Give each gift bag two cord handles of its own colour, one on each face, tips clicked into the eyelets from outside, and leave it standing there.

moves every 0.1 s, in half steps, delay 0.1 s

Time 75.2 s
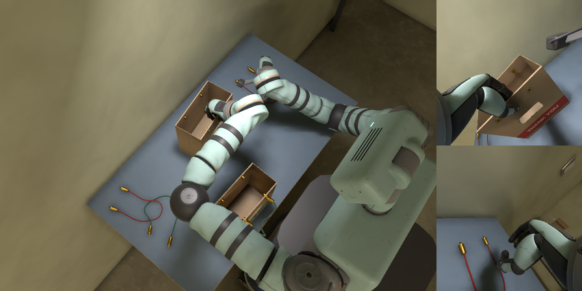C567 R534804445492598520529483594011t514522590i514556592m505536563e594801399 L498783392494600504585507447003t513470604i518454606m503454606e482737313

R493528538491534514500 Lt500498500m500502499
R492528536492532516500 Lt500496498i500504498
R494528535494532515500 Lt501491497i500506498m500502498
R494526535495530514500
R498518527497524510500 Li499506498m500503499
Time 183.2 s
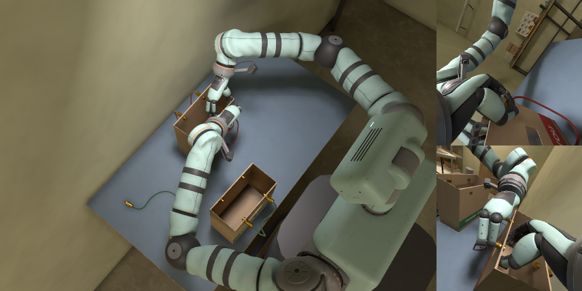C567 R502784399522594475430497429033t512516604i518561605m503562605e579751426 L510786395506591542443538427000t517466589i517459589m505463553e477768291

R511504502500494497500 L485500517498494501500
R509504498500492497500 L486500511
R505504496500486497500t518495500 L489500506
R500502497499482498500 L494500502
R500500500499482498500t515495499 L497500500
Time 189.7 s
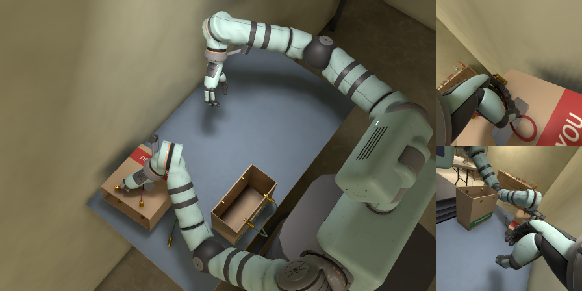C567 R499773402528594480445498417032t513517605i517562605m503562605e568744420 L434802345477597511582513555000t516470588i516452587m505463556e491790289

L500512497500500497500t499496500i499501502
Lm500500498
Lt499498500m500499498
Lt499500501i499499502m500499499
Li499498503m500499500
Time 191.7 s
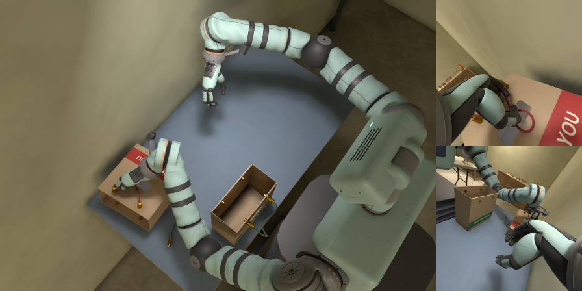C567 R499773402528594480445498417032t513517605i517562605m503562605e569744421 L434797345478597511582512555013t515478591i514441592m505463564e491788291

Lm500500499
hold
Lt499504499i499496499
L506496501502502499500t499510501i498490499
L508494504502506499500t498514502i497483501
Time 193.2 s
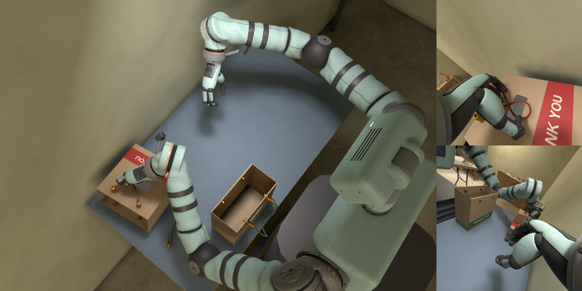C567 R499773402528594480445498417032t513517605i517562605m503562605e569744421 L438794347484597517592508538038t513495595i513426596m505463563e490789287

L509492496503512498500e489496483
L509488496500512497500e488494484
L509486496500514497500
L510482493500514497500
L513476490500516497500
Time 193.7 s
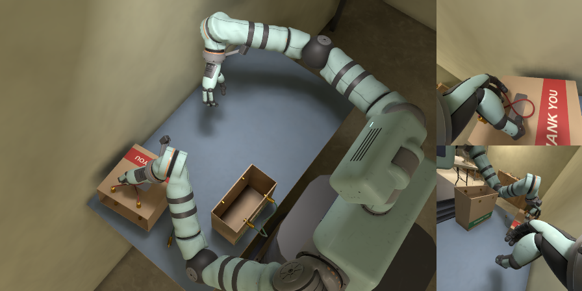C567 R499773402528594480445498417032t513517605i517562605m503562605e569744421 L441792347489597519596506526038t513495595i513426596m505463563e489789283

L514472489500516497500
L516470491500518497500
L516468491502518496500
L517466489500516497500
L517468489500514497500
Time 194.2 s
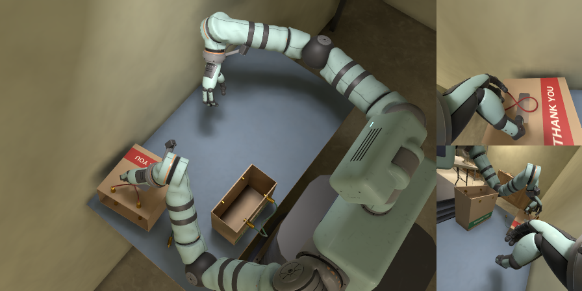C567 R499773402528594480445498417032t513517605i517562605m503562605e569744421 L445783344495598522600503508038t513495595i513426596m505463563e489789282

L516472491500512497500
L511476492499508498500
L506486495
hold
L502496499500500500500
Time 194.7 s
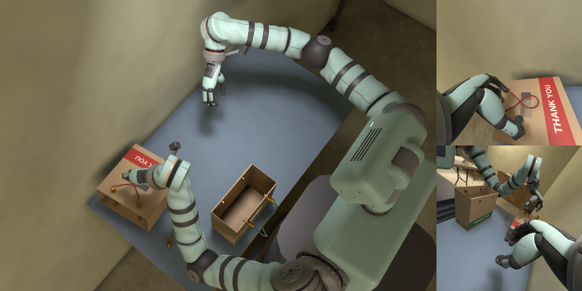C567 R499773402528594480445498417032t513517605i517562605m503562605e569744421 L447780343498598521600502504038t513495595i513426596m505463563e489790284

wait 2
Lt500501503i501497503m500501504
Lt501506507i502492507m499495520
Lt501511508i504490508m498474537
Lt502513506i504491506m499452537
Lt500510502m501453523
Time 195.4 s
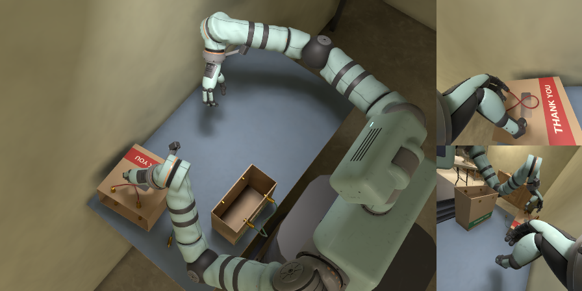C567 R499773402528594480445498417032t513517605i517562605m503562605e569744421 L447780343498598521600502504056t514503602i515416604m505453591e489790284

Lt499505500i502496500m499471506
Lm499486500
hold
hold
hold
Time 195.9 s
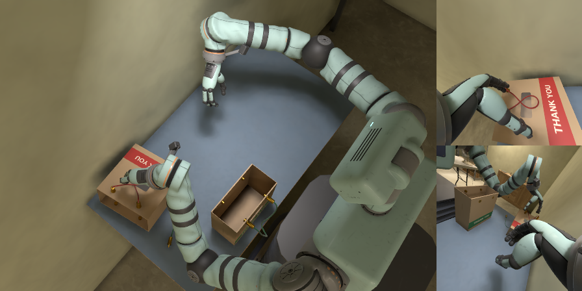C567 R499773402528594480445498417032t513517605i517562605m503562605e569744421 L447780343498598521600502504080t513510603i518411604m503411606e489790284

Le488490487
L504496499e471476469
Le458462454
Le453452448
Le454444450
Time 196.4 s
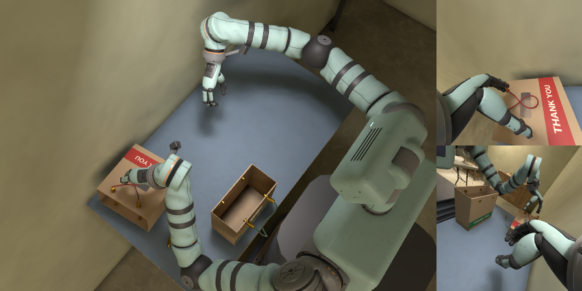C567 R499773402528594480445498417032t513517605i517562605m503562605e569744421 L447780343497598521600502504080t513510603i518411604m503411606e482782275

Le464448459
hold
hold
hold
L500498487506506498500t500493501i500503501m500503500
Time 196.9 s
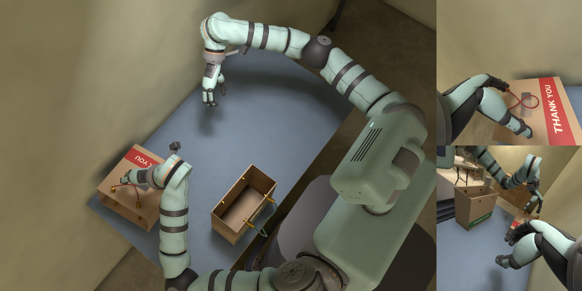C567 R499773402528594480445498417032t513517605i517562605m503562605e569744421 L447780343498598521600502504080t513510603i518411604m503411606e477776270

L498500474512510499500t500487501i500508501m500508499
L493500458519514498500t499485501i500511501m500511500
L491502449524520499500t499487500i500512500m500511500
L490502444526522498500t500488500i500511500m500512500
L490502444525522496500t500487500i500511500m500512500
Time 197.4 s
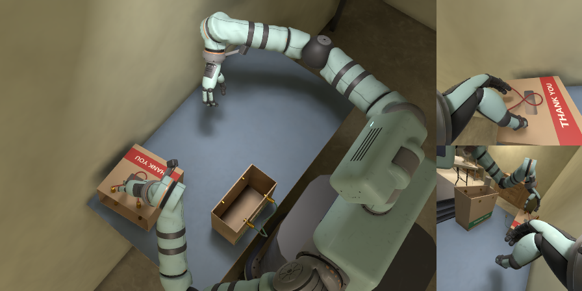C567 R499773402528594480445498417032t513517605i517562605m503562605e569744421 L445781334503593536600501490058t513494605i518424605m503422605e482781251

L492504446526522495500t500492500i500512500m500512500
L490504447525522493500t500494500i500511500m500511500
L491508449525522493500t500497500i500505500m500505500
L494514452524520492500t500501500i500501500m500501500
L497524460526520491500t500496499i500503499m500501499
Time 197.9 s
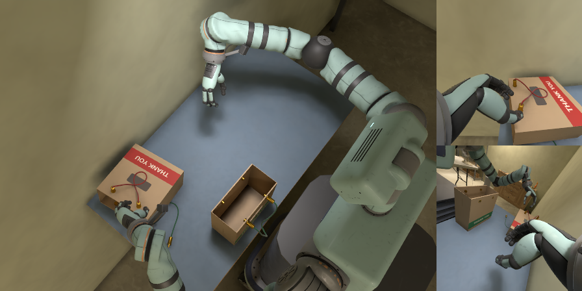C567 R499773402528594480445498417032t513517605i517562605m503562605e569744421 L442783319520580557595499468033t513483605i518438606m503437605e493788235

L499534468524522489500t500499500i500502500m500502500
L501542474523522490500t500497500i500503500m500501500
L503550478523520490500t500494499i500504499m500503499e533534510
L505554481523520487500t500500501i500499500m500501500e528532517
L505552484520520487500t500501500i500499500e516522518
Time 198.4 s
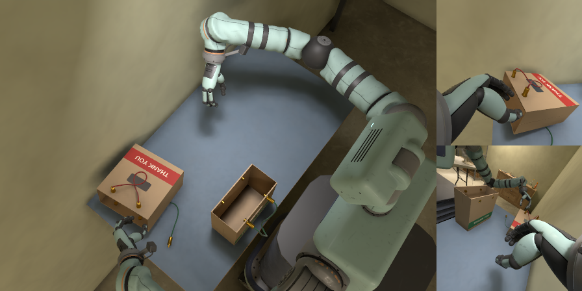C567 R499773402528594480445498417032t513517605i517562605m503562605e569744421 L443794312538564567587499452026t513479604i518442605m503439605e503797234

L504538489514516489500
L504522495508510494500i500499500
L503508498t500501500
hold
L504496499500500500500
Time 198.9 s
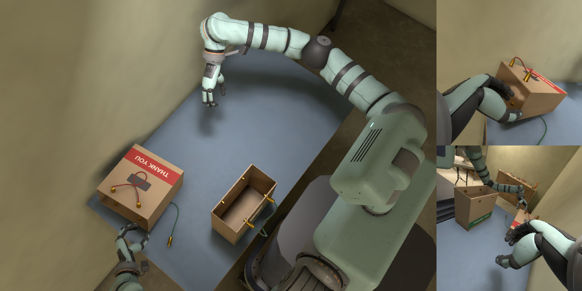C567 R499773402528594480445498417032t513517605i517562605m503562605e569744421 L443802310549554568582499443030t513482604i518439605m503439605e505799236

hold
hold
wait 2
L501496502
hold
hold
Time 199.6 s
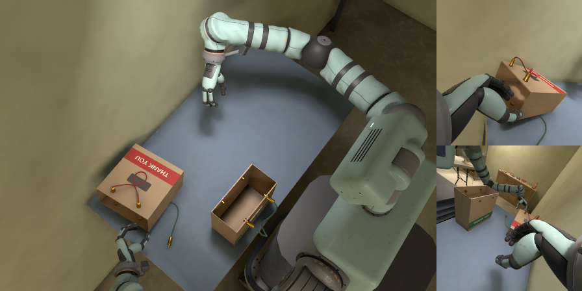C567 R499773402528594480445498417032t513517605i517562605m503562605e569744421 L443802310549554568582499443030t512482604i518439605m503439605e505799236

L503496500
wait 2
L512506513t500496500i500504500m500504500
L522516526i500502500m500501500
L526520531t500498500i500501500m500502500
L523520530t500499500i500501500
L520516523t500495499i500504500m500503500
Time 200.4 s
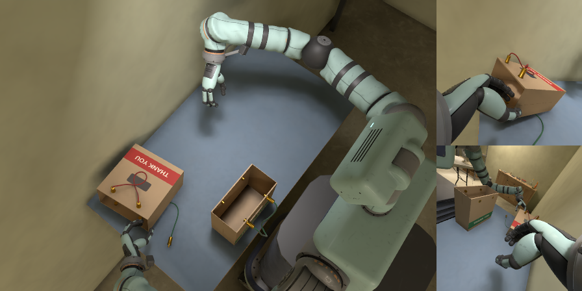C567 R499773402528594480445498417032t513517605i517562605m503562605e569744421 L448806316549554568582499443025t513479604i518441605m503441605e508802239

L514510515t500499500i499500500m500501500
L509502508t500494499i500503500m500502500
Lt500502500i500499500
hold
L502498499t500500501i500502500m500502500
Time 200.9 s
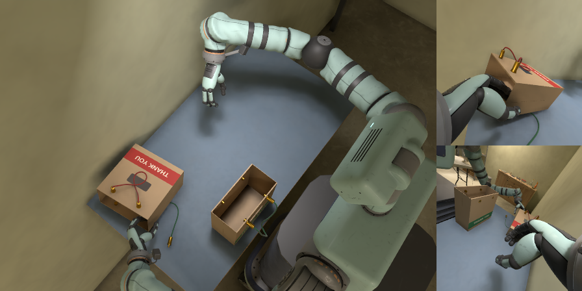C567 R499773402528594480445498417032t513517605i517562605m503562605e569744421 L449808318549554569582499443019t513476604i518444605m503444605e509803240

Lt500497500i500504500m500505500
Lt500496500
Lt500495500i500505500m500505500
Li500505500m500505500
Lt500496500m500505500
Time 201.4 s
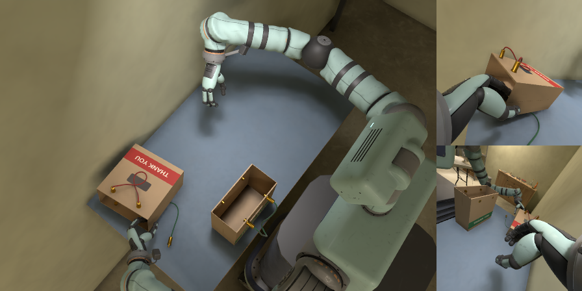C567 R499773402528594480445498417032t513517605i517562605m503562605e569744421 L449808318549554569582499443012t513473604i518448605m503449605e509803240

Lt500496500i500505500m500505500
Lt500496500i500505500m500505500
Lt500496500i500505500m500505500
Lt500496500i500505500m500505500
Lt500498499i500502499m500501499
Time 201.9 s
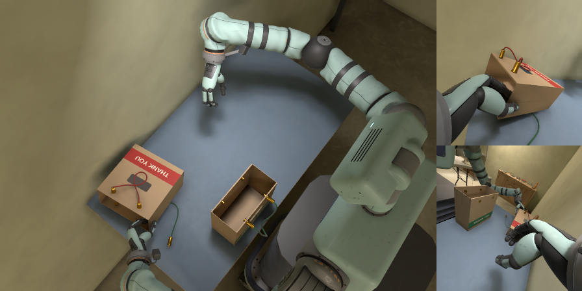C567 R499773402528594480445498417032t513517605i517562605m503562605e569744421 L449808318549554569582499443001t513469605i518455606m503455606e509803240

Lt500493497i500504498m500502498
Lt501489496i499506497m500503498
Lt501487495i499507497m500504498
L503494500498500501500t501488496
L506486505494500505500
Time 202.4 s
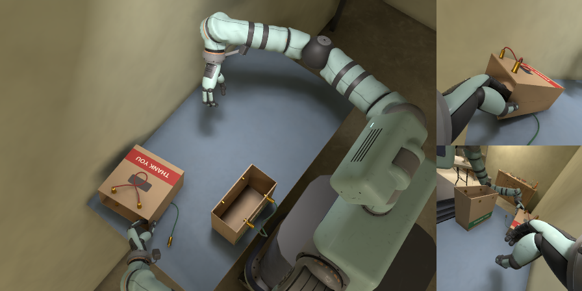C567 R499773402528594480445498417032t513517605i517562605m503562605e569744421 L449808318549555568582499443000t513467604i517456605m503456605e509803240

L507476510488500507500m501505498e488494501
L510468513484498509500
L512466516481498512500
L515466519480498513500t508487496m500512494
L517460522478500514500i500509496m500505497
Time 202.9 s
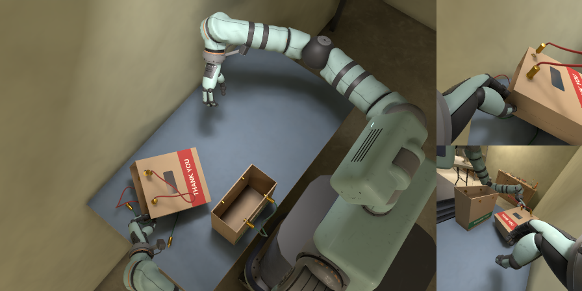C567 R499773402528594480445498417032t513517605i517562605m503562605e569744421 L451802321543567561583498444000t510467604i517457605m504456606e504800238

L519458525478500514500t504489496i500510495m500502499
L522458529477498515500
L524458532473498518500i498509496m500499501
L527460535473500518500e449464529
L529462538473500518500e446462538
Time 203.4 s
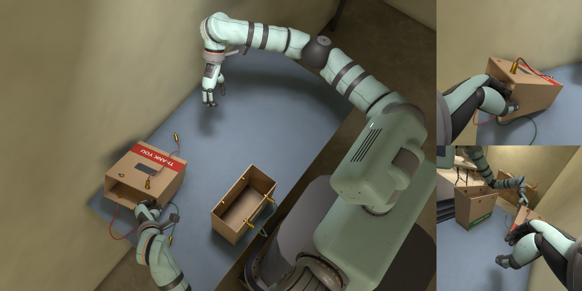C567 R499773402528594480445499417032t513517605i517562605m503562605e569744421 L456793328530585543584498446000t513468604i518457605m504457605e493791241

L530464540472500519500i499510495m500502499e444456545
L530466543472500519500e447452556
L534470545472498519500e450450566
L537474545472498519500e454450572
L534478545472500519500e462452579
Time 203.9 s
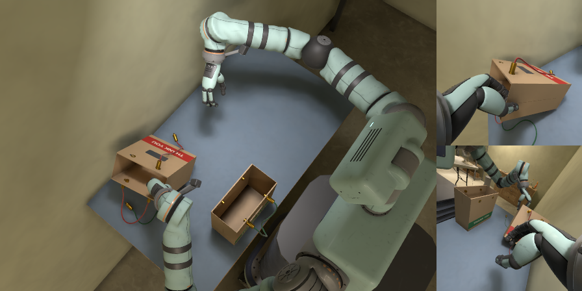C567 R499773402528594480445499417032t513517605i517562605m503562605e569744421 L463785339513597518585498447000t512468604i515457604m504457605e479778256

L534480545472500519500e470452583
L535486543473500518500e479454584
L535490543473500518500
L533492540475500517500e487446575
L531494537478500517500e489434568
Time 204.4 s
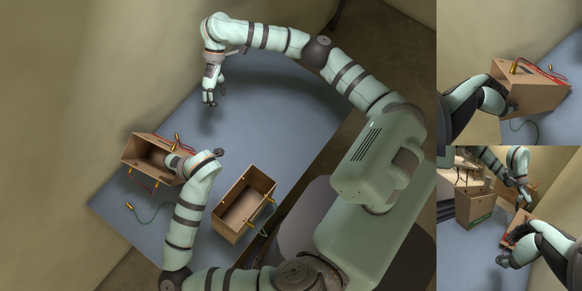C567 R499773402528594480445498417032t513517605i517562605m503562605e569744421 L471782351495600492585500448000t512468604i515457604m504457605e472764277

L528498534479500516500e494432565
L526498531482500513500e499438558
L525500529483500511500e505444556
L523502523484500509500i501510496m500501500e510456553
L519502518486500508500e513470543
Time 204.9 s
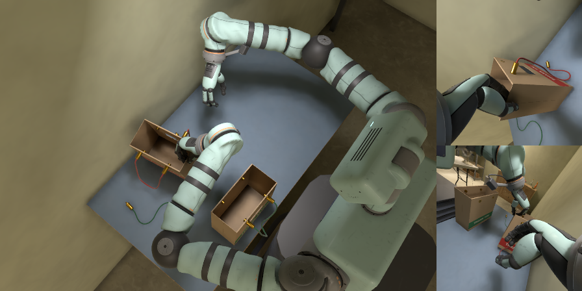C567 R499773402528594480445498417032t513517605i517562605m503562605e569744421 L477783359482595473586502448000t512468604i515457604m504457605e472746293

L512502509
L506500501
hold
hold
hold
